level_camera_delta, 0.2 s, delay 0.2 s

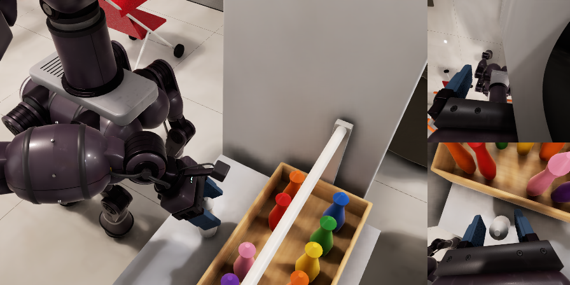R -14 649 426, 61 79 -5, -7 -1 -100, 56. L 63 434 843, 0 100 0, -54 0 -84, 94. Camera 731, -1 74 67, 100 1 0

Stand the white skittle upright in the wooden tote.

R500500500500500500466
